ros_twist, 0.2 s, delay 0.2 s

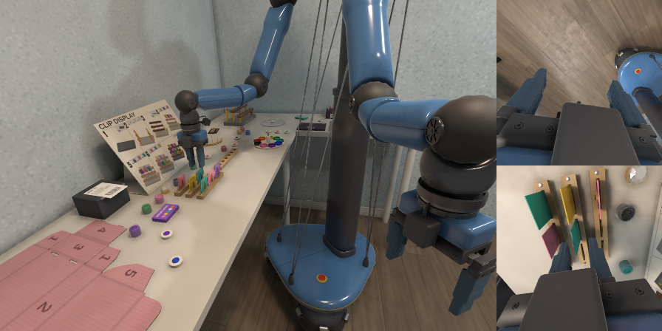R 539 -22 93, 0 0 -100, 79 -62 0, 29. L 307 677 146, 0 0 -100, 0 -100 0, 94. Base. Camera 626 856 473, -28 -86 -43, -94 34 -7

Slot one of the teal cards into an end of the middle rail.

right_twist: {linear: {x: 0.000, y: 0.001, z: -0.056}, angular: {x: 0.00, y: 0.00, z: 0.00}}
right_gripper: {position: 0.029}
left_twist: {linear: {x: 0.000, y: 0.000, z: 0.000}, angular: {x: 0.00, y: 0.00, z: 0.00}}
left_gripper: {position: 0.094}
cmd_vel: {linear: {x: 0.000, y: 0.000}, angular: {z: 0.00}}
